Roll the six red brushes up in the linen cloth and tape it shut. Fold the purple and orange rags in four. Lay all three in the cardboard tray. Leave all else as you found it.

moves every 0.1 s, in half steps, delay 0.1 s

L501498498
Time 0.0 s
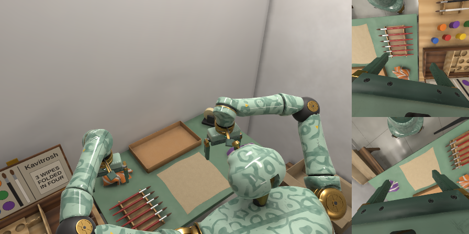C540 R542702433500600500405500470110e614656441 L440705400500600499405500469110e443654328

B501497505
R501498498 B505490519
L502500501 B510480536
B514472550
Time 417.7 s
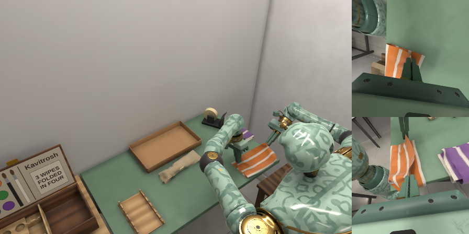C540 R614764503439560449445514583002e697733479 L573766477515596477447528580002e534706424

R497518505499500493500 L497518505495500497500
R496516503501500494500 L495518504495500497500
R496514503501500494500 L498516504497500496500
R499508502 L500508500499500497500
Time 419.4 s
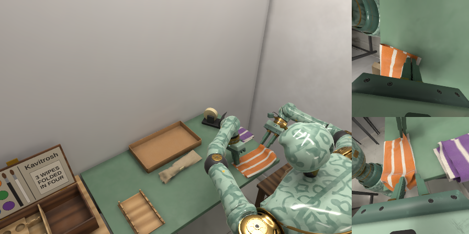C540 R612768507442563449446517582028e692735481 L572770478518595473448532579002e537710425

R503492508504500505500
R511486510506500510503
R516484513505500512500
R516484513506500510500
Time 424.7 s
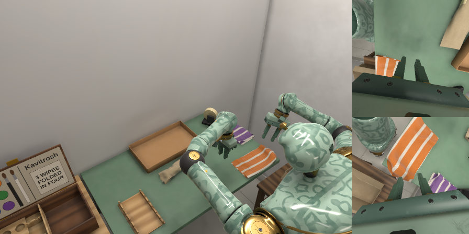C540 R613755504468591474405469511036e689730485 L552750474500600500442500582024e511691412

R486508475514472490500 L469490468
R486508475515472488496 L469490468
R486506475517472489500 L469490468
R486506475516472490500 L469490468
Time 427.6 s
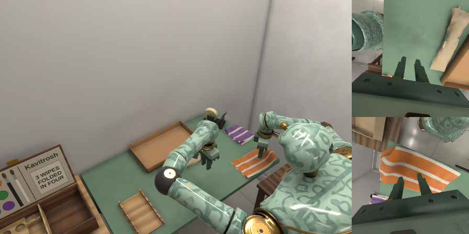C540 R602764488500600500470500405036e671731491 L531745454500600500442500582024e493688391

R498506499500464500500
R498506499500466500504
R498506499500466500500
R498506499502464501500e500500500
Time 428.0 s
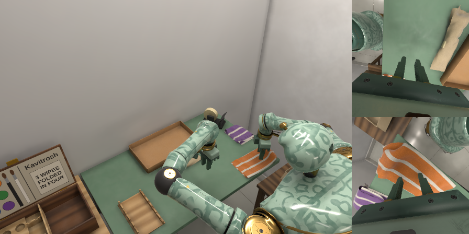C540 R602766488500600500497500400040e670733490 L531745454500600500442500582024e493688391

R498506499502464501500
R498504499500466500503
R501506498500466500500
R501506498502466501500
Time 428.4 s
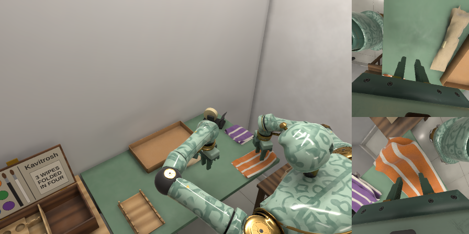C540 R601767488500600500523500403043e670734490 L531745454500600500442500582024e493688391

R498508499500470500500
R498512499500478500500
R498516499500488500500
R501516498
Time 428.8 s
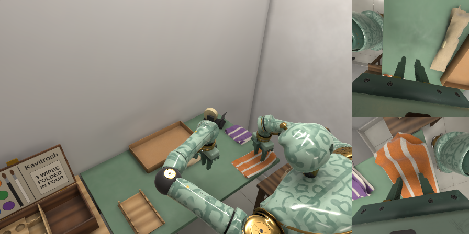C540 R601770488500600500542500409043e670737489 L531745454500600500442500582024e493688391

R501510498
hold
hold
hold
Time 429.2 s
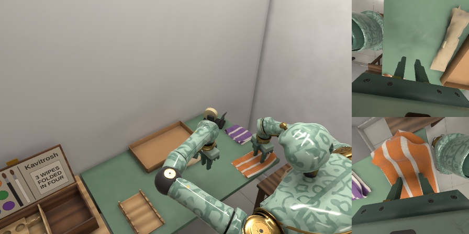C540 R601772488500600500543500410043e670738488 L531745454500600500442500582024e493688391

R500502500
R500504500
hold
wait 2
R507502508
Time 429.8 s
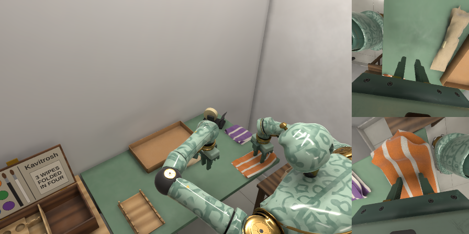C540 R601772488500600500543500410043e670738488 L531745454500600500442500582024e493688391

R514502516500498500500
R517502520
R517502520
R517502520500498500500
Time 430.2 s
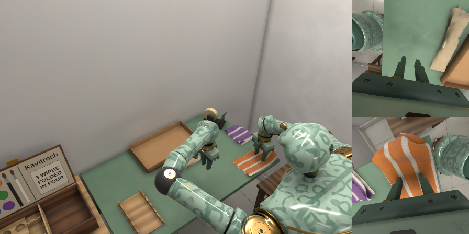C540 R604772492500600500544500410043e673738487 L531745454500600500442500582024e493688391

R517502520
R518502521
R517502520
R517502520500498500500
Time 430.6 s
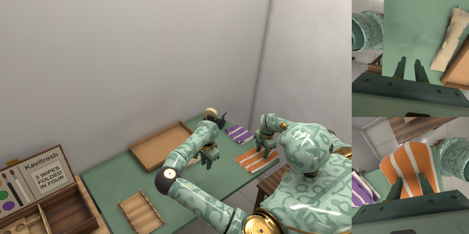C540 R607772496500600499545500410043e676738487 L531745454500600500442500582024e493688391

R517502520
R517502520
R515502519503498499500
R510502512
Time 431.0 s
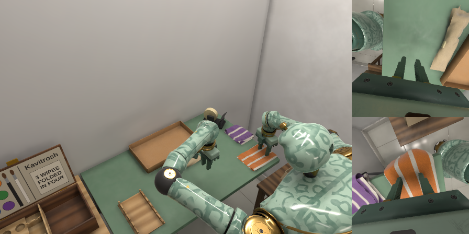C540 R611772500500600500546500411043e678738486 L531745454500600500442500582024e493688391

R504502505500500500500
hold
hold
hold
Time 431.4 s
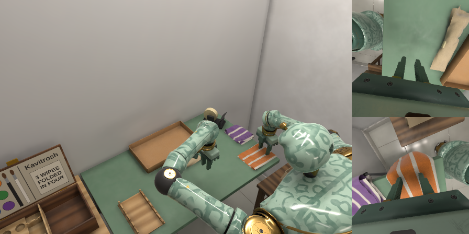C540 R611772501500600500546500411043e679738486 L531745454500600500442500582024e493688391

hold
hold
hold
hold
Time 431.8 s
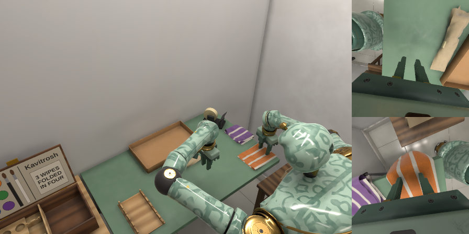C540 R611772501500600500546500411043e679738486 L531745454500600500442500582024e493688391

hold
hold
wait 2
R490502493
R481502485e479510501
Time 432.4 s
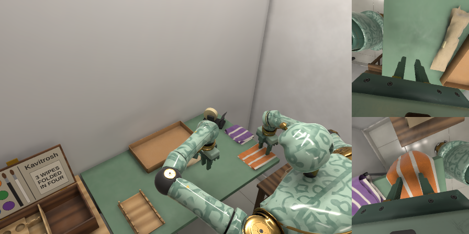C540 R611772501500600500546500411043e678738486 L531745454500600500442500582024e493688391

R474502480
R473502479
R473502479
R474502480
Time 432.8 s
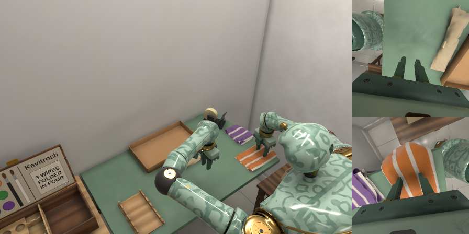C540 R605772497500600500546500411043e673738487 L531745454500600500442500582024e493688391

R474502480
R473502479
R473502479
R476502481
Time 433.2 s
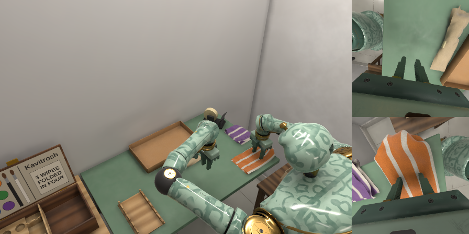C540 R600772493500600500546500411043e668738488 L531745454500600500442500582024e493688391

R486502488
hold
hold
R499502497
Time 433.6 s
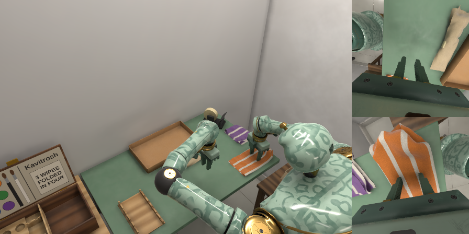C540 R597772491500600500546500411043e666738488 L531745454500600500442500582024e493688391

R499500497 L500500500500500500503
R501486498 L508500502
R503472499 L518500505
R504464500 L523500508
R505464503499500502500 L525504508500500500504
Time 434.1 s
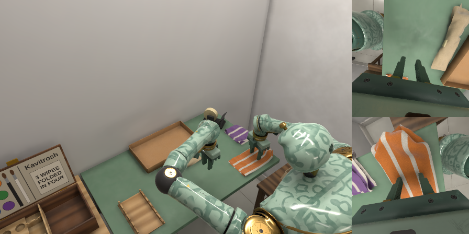C540 R598768491499600500546500411043e667734490 L534745455500600500442500582027e495688394

R514468507494498508500 L536510514
R523474512489496517497 L545514521
R530478516485496524500 L554516526
R532480517483496525500 L559516526500500500505
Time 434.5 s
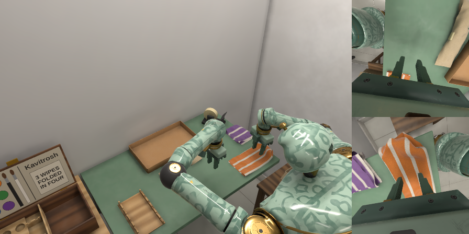C540 R601762494491599494548499412040e675733489 L542747459500600500442500582031e500689401

R531480518483496525500 L559518526
R533482519485496524495e546516477 L559518526501500498503
R534482518485496524500e542516475 L559518526
R534482518484496526500 L557518525
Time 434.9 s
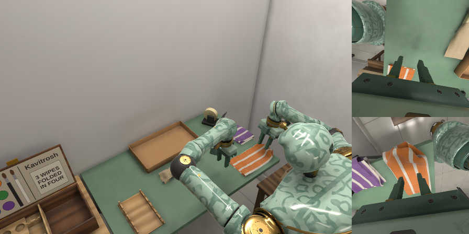C540 R608758498473595481551497414035e685737484 L554752465500600500442501582039e509691410

R535490519484496526500 L551520524502500501500
R535498519484496526496 L545520521
R531502518483496527500 L540518519
R532506517483498527500 L534518518500500500503
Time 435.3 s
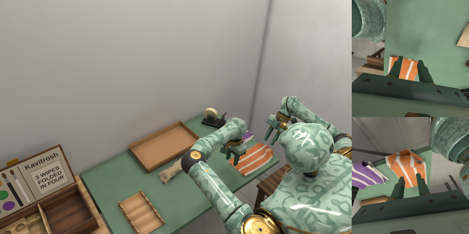C540 R616756502456584469554497416031e693740478 L565756470500600500442500582039e518694417

R533510515484498526500e515526472 L532520517
R534512518483498527497 L533520515
R534512518485496528500 L533518515
R532512517485496528500 L532518517
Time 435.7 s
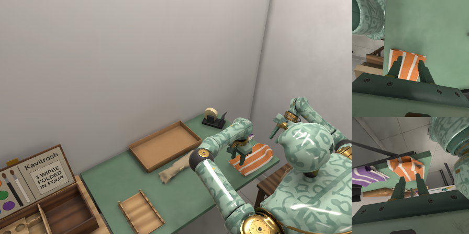C540 R623759506440568458556498417028e696745473 L572760474500600500442500582042e525697421

R532512517483498527500 L532518517
R530512516485498524500 L530518516503500499503
R520506508492498516500 L520510508
R506502501497498505497 L506502501500500500500
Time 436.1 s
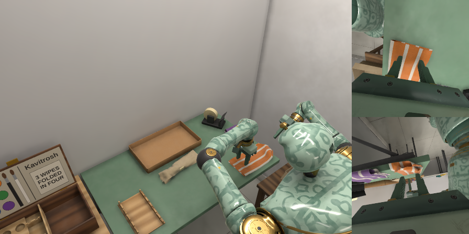C540 R630761510429551450558500418028e696746471 L579765477500600500442500582045e531700423

R499498497500500500497
hold
hold
hold
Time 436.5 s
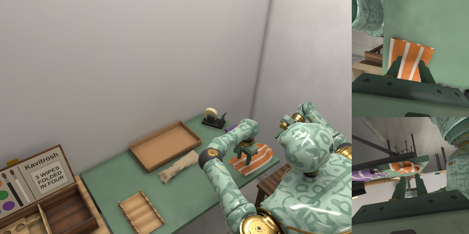C540 R630761509429550450558500418025e696746471 L579765478500600500442500582045e531700423

R494508495 L500506500
R489516490 L500512500
R487520486 L500514500
R487518486500500500497 L500514500
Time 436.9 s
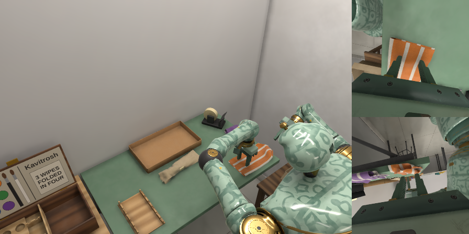C540 R628764508429550450558500418025e695748470 L579767478500600500442500582045e531701424

R487520486500500500497 L501514498
R488520489 L501514498
R488518489 L498514499
R489516487e489520492 L498514499
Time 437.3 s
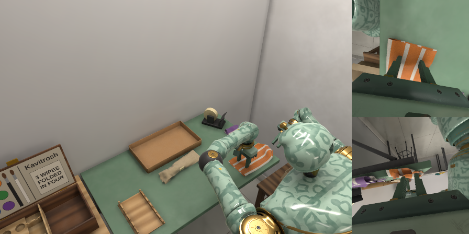C540 R625769505429549450558500418022e694752468 L579770478500600500442500582045e532703424

R493510492
R497504496 L500502500500500500497
L500498500500500500509
hold
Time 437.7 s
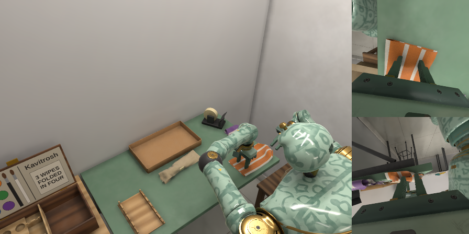C540 R624770504429550450558500418022e693754467 L579771478500600500442500582044e531704424

hold
hold
R498504495500500500497 L501500498
R498508490500500500496
R498508487 L501502498
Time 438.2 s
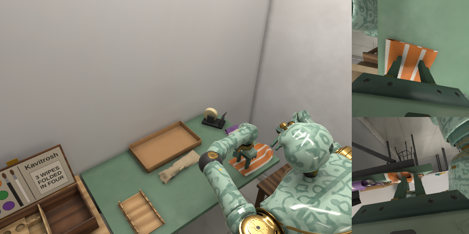C540 R624771503429550450558500418018e693755466 L579771478500600500442500582044e531704424

R497508489 L500502500
R494508490
R493506492
R493504492
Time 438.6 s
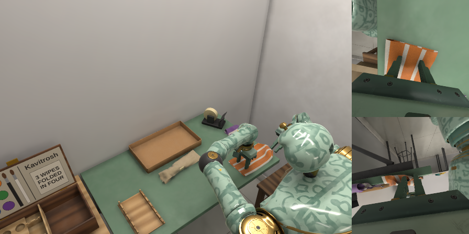C540 R623773501429550450558500418018e692756464 L579772478500600500442500582044e532705424

R493504492
R492504494
R492504494
hold
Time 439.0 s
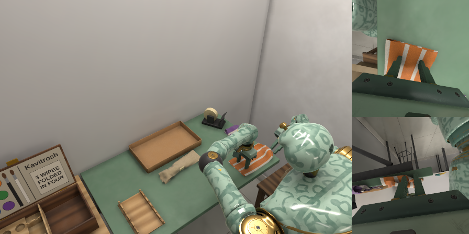C540 R621774500429549450558500418018e691758463 L579772478500600500442500582044e532705424

hold
R500498500500500500492
hold
hold
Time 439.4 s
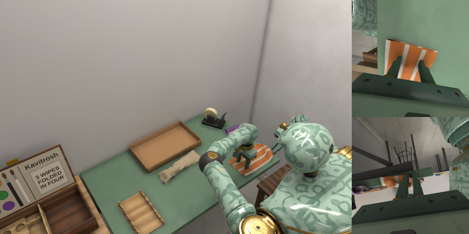C540 R621774500429549450558500418010e691758463 L579772478500600500442500582044e532705424

hold
R501500498501500498497
hold
R498498499500500500504
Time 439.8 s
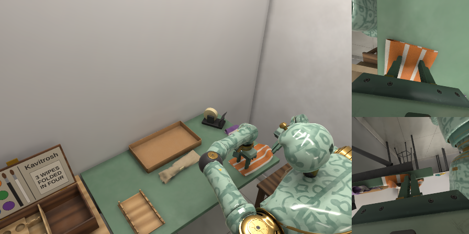C540 R621774500429550450558500418004e692758463 L579772478500600500442500582044e532705424

R498498499500500500495
hold
hold
hold
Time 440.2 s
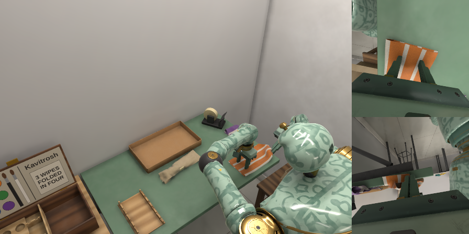C540 R621774500429550450558500418002e691758463 L579772478500600500442500582044e532705424

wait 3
R505496498510494507500
R511494497518486514500
R512494495519484515500
R511494497522486514500
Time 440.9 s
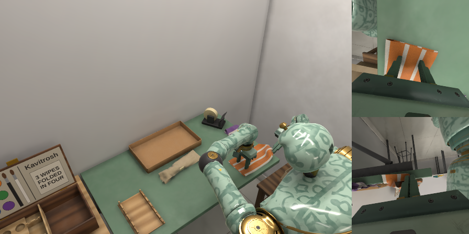C540 R622773499429550450563510423002e692758463 L579772478500600500442500582044e532705424

R510494494524486515500
R510496494523484517500e491510491
R507496495523482517500e489512492
R505496494525482517500e492510494
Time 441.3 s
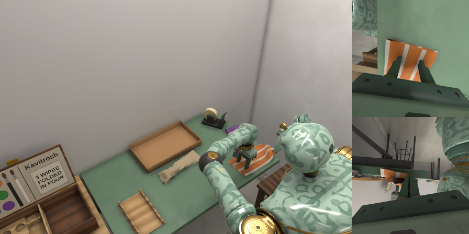C540 R624773498429550450568531434002e690760461 L579772478500600500442500582044e532705424

R505498491525482517500e503504495
R505498491523484517500e508498493
R506498492523484517500e505500494
R506496492525484517500e505502494
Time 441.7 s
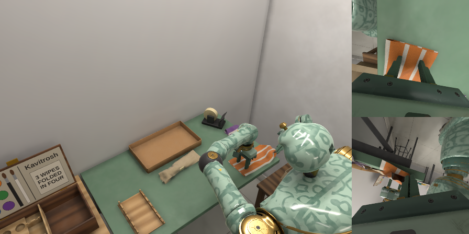C540 R626772497429550450571550450002e691761459 L579772478500600500442500582044e532705424

R505496491525482517500e509500496
R505496494524484515500e511496497
R505498496515490510500e506496497
hold
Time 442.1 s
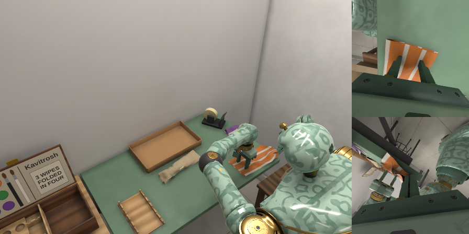C540 R627772496429550450569566469002e693760458 L579772478500600500442500582044e532705424

hold
hold
R496500503510492507500
R495500506522486514500e492502507
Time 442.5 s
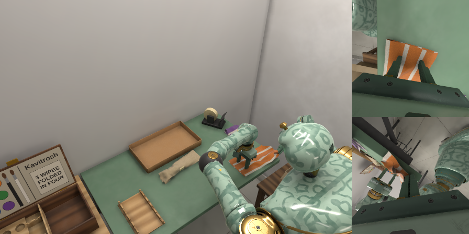C540 R626772496429550449567569474002e692760459 L579772478500600500442500582044e532705424

R494500508526484516500e494500508
R494498508525484517500e491500509
R494498508525484517500e491500509
R494500508525484517500e494498508
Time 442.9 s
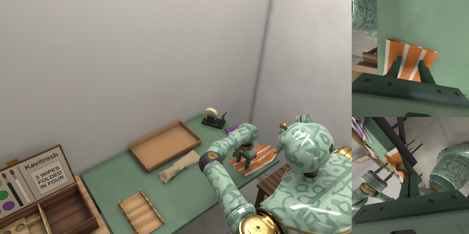C540 R625772498429550450560580496002e690760460 L579772478500600500442500582044e532705424

R494500508525482517500e495496509
R495498509527482518500e495496509
R495498509525484517500e492500507
R494500508524486515500e492500507
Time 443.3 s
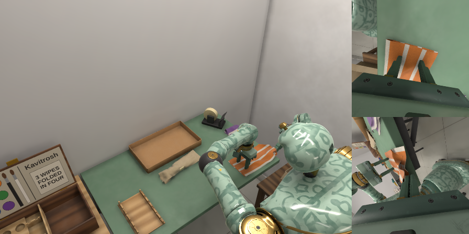C540 R624772500429550450547586518002e689760462 L579772478500600500442500582044e532705424

R495500504515490510500
hold
hold
R499496497500500500510
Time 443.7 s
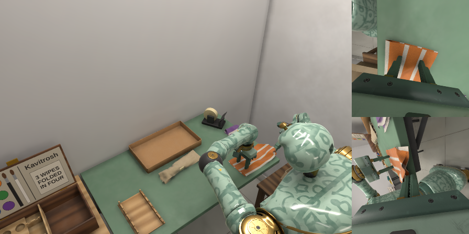C540 R623772500429550450542587526002e688760463 L579772478500600500442500582044e532705424

R497494496500500500511
R497494496
R498494499500500500506
R498492499
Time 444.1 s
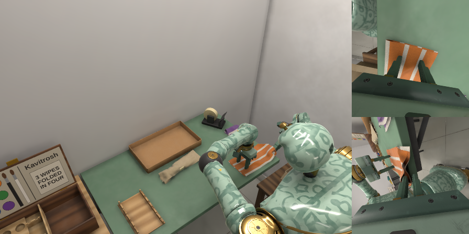C540 R623771500429550450542587526019e689760463 L579772478500600500442500582044e532705424

R497492496500500500507
R497492496
R497494496500500500506
R496494498
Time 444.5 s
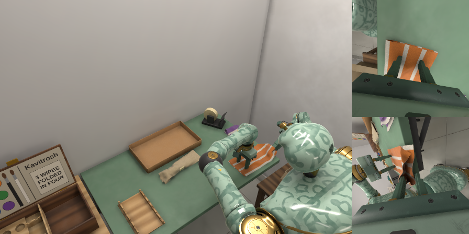C540 R622769500429550450542587526032e689759463 L579772478500600500442500582044e532705424

R496494498
hold
hold
R501498498
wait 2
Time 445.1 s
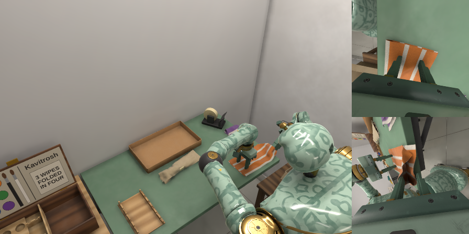C540 R622769499429550450542587526032e689759463 L579772478500600500442500582044e532705424

R495504502502500501500
R491508504504498502500
R490508502504498502500
R491508500504498502500
R494512499
